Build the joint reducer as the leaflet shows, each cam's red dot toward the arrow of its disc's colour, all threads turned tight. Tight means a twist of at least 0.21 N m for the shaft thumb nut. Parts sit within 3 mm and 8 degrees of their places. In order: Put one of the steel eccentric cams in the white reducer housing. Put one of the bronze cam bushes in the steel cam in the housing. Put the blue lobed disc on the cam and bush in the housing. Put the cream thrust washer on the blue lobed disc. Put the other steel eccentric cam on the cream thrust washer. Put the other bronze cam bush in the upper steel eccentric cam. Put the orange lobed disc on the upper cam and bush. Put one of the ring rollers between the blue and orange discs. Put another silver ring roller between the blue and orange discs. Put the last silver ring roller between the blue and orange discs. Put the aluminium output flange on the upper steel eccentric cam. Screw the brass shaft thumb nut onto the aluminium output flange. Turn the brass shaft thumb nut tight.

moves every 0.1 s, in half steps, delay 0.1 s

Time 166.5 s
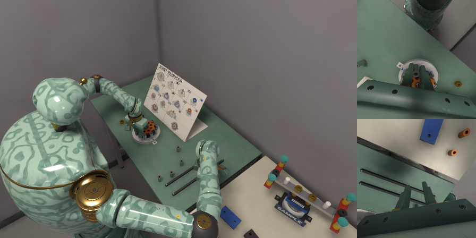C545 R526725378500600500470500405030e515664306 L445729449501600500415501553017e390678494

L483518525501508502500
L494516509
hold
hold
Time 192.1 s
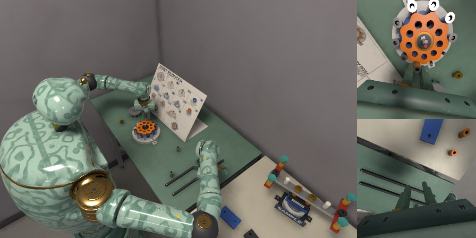C545 R526725378500600500470500405030e515664306 L451737486500600500400500499017e380677497

hold
L499512498
L499522498
L499522498
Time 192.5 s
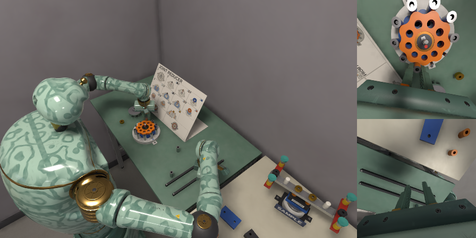C545 R526725378500600500470500405030e515664306 L451739486500600500400500499017e380677497

L499514498
L499508498
hold
hold
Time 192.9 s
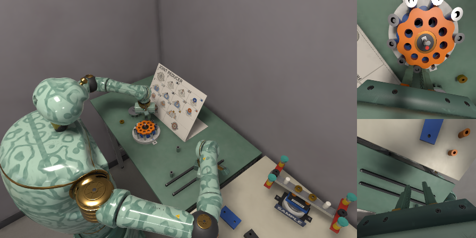C545 R526725378500600500470500405030e515664306 L451742486500600500400500499017e380679496

L499500498500500500516
hold
hold
hold
L500486500
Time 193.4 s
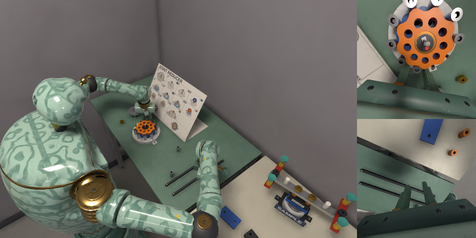C545 R526725377500600500470500405030e515664306 L451742486500600500400500499033e380679496

L500466500
L504438495
L514414484500498500500
L534422464500492500500
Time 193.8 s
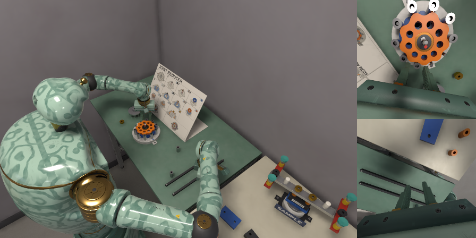C545 R526725378500600500470500405030e515664306 L452735486500600500400500499033e380676497

L558456438498486501500
L573488424498482501500
L580508417500482500500
L578518418502482499500
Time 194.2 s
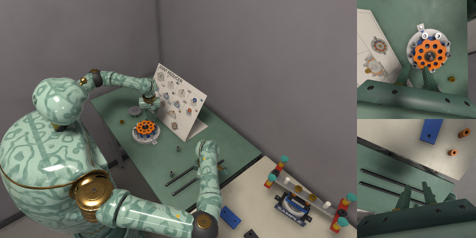C545 R526725378500600500470500405030e515664306 L463724474500600500401500490033e393670495

L576520417500482500500
L577520416500482500500
L578520418501482497500
L577520419501482497500
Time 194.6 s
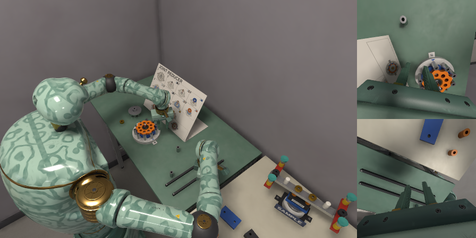C545 R526725378500600500470500405030e515664306 L480728456499600500403499476033e413671484

L570518423499484498500
L556514439499486498500
L537510461501490497500
L521508477
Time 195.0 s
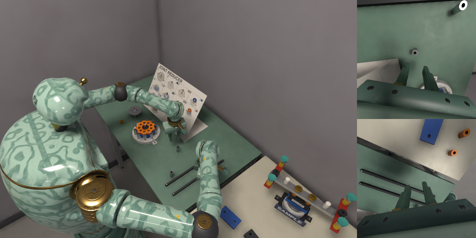C545 R526725377500600500470500405030e515664306 L495732440499600500406499465033e428673468

L507510493
L502508499
hold
hold
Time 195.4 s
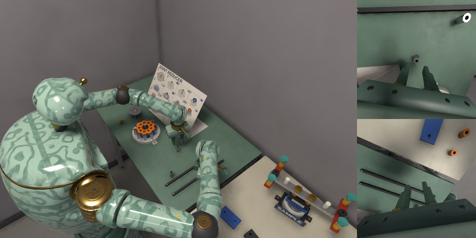C545 R526725378500600500470500405030e515664306 L497734438500600500407500463033e431674465

hold
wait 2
L498516501
L498532501
L498544501
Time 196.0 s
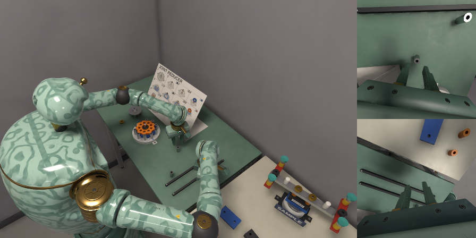C545 R526725377500600500470500405030e515664306 L497736438500600500407500463033e430675465

L498544501
L497538499
L499526498
hold
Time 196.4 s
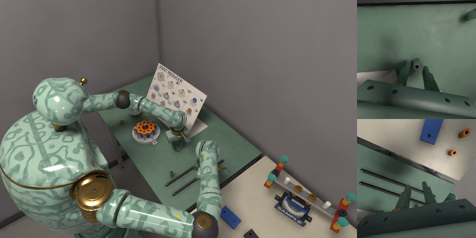C545 R526725378500600500470500405030e515664306 L497745438500600500407500463033e430680463

L500502500
hold
hold
L499498498500500500467
hold
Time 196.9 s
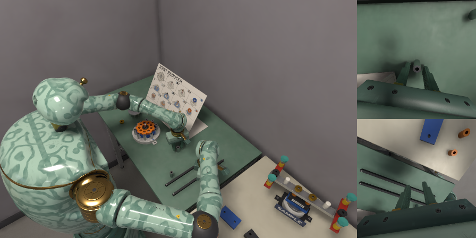C545 R526725378500600500470500405030e515664306 L497747438500600500407500463033e430681463

hold
L500500500
L497496502
L486482509500498500500
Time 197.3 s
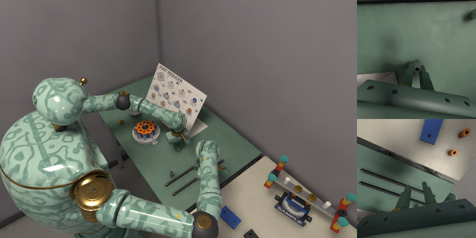C545 R526725377500600500470500405030e515664306 L497747438500600500407500463017e430681463

L473464521500496500500
L445456544500492500500
L418454565500490500500
L407452575498488501500
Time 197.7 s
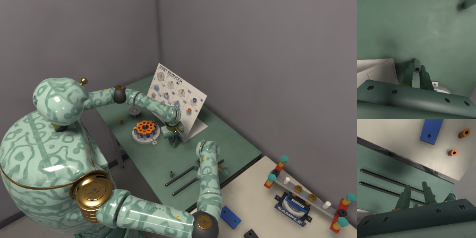C545 R526725377500600500470500405030e515664306 L489739445501600501409501459017e424678471

L406452573499488503500
L406452573499488503500
L405454574499488503500
L405454574499488503500
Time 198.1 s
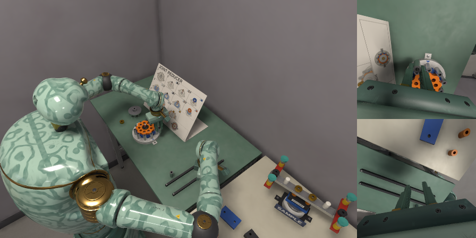C545 R526725377500600500470500405030e515664306 L469729461501600500413501451017e405671489

L405452574499488503500
L404454577499488503500
L408468572499488503500
L429512556499490503500
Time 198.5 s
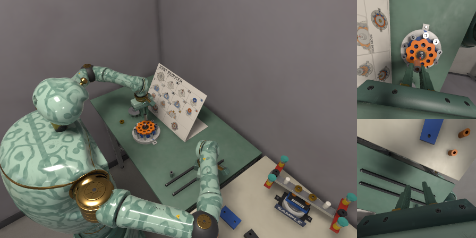C545 R526725378500600500470500405030e515664306 L449720477501600500417501444017e382664498

L454554536
L478562518501498502500
L493546507
L497522499
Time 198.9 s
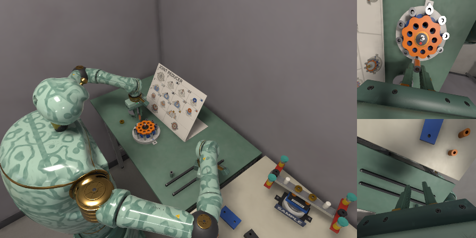C545 R526725378500600500470500405030e515664306 L441729483499600500419500441017e370668500

L499506498
hold
hold
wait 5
L502506499
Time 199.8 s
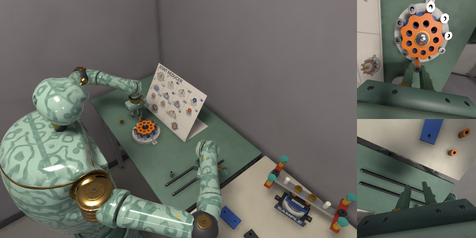C545 R526725378500600500470500405030e515664306 L441731483500600500419500441017e370669499

L503512498
L502512499
L500508500
L501506497
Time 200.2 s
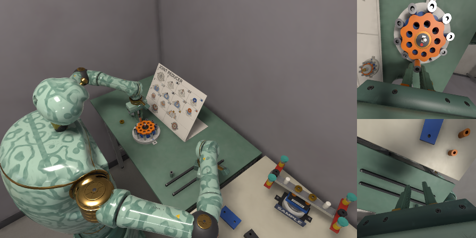C545 R526725378500600500470500405030e515664306 L441733483500600500419500441017e371670499

L501506494
L501512497
L500518500
L500512500
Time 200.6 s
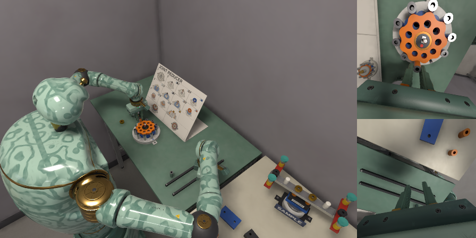C545 R526725378500600500470500405030e515664306 L441736483500600500419500441017e371671499

L499504498
hold
hold
L500510500
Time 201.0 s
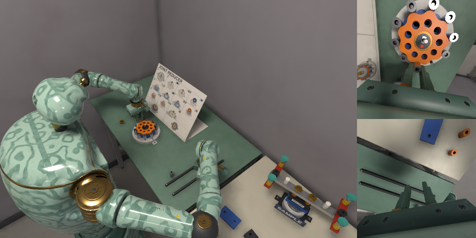C545 R526725378500600500470500405030e515664306 L441737483500600500419500441017e371672499

L500522500
L499522498
L499514498
L499508498
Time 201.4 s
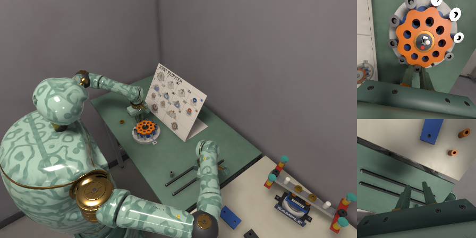C545 R526725378500600500470500405030e515664306 L441741483500600500419500441017e372674499

hold
hold
L500500500500500500516
hold
hold
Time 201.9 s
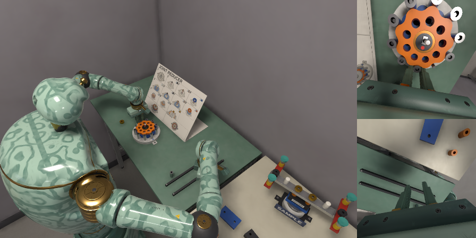C545 R526725378500600500470500405030e515664306 L441742483500600500419500441028e372674498

hold
L499496498
L499476498
L501450497
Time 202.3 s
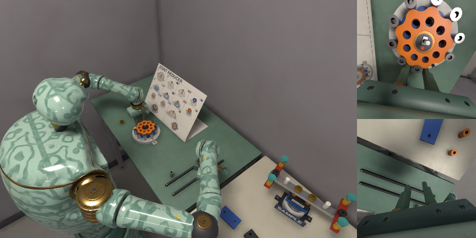C545 R526725378500600500470500405030e515664306 L441741483500600500419500441033e372674498

L508422486
L519410469
L536434437
L551472412
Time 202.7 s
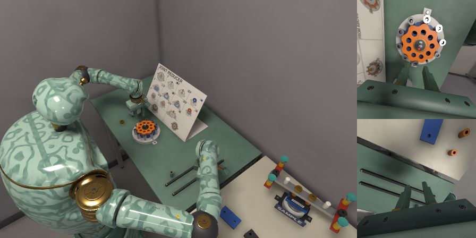C545 R526725378500600500470500405030e515664306 L444725478500600501419501441033e373667499

L558498397
L560508396
L560514396
L558516397
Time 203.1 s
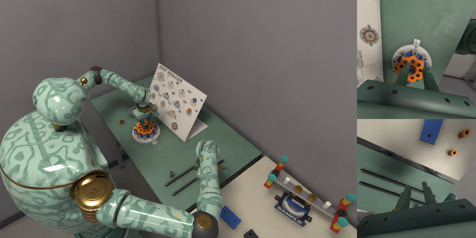C545 R526725378500600500470500405030e515664306 L457725457499600501419500441033e393666495

L560514396
L558514397
L558514397
L558516397
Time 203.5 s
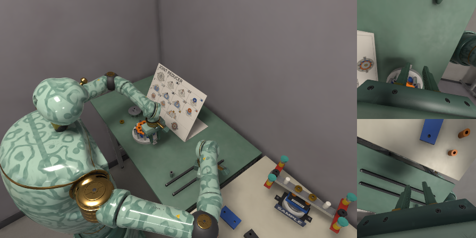C545 R526725378500600500470500405030e515664306 L470728434499600501419499441033e414667484

L559516399
L558514397
L556512401e558520412
L551512412
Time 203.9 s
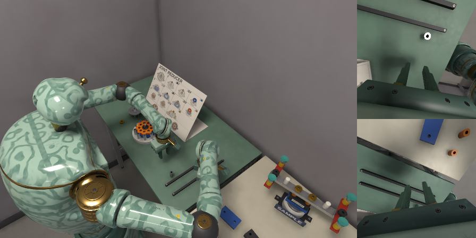C545 R526725378500600500470500405030e515664306 L482731412499600501419499441033e431669466

L538510436
L522506460
L510508482
L504508495
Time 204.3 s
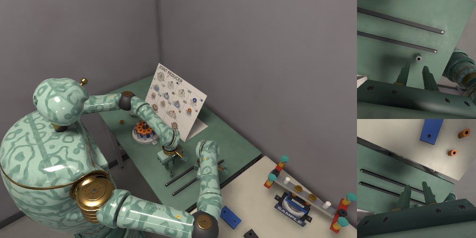C545 R526725377500600500470500405030e515664306 L489734400499600501419499441033e438672451

L500506500
hold
hold
hold
hold
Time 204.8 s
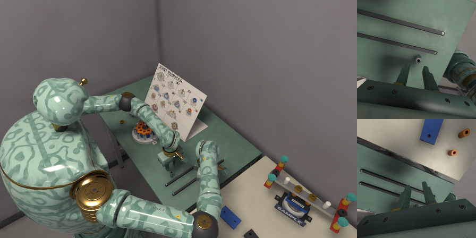C545 R526725377500600500470500405030e515664306 L489735400499600500419500441033e438673451

L496514498
L495530496
L497542495
L498544497
